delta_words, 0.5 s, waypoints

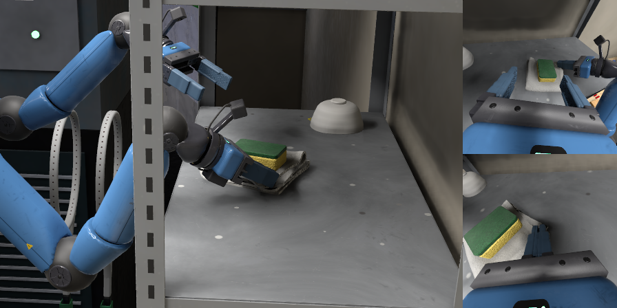R 75 484 1212, 78 50 37, 40 5 -91, 2. L -31 371 1401, 79 38 -49, -53 0 -85, 88. Camera 1885, 1 34 94, 100 -2 0

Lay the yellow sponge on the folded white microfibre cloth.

R right 4 up 8 away 2 tipaway 0 close 2 L right 0
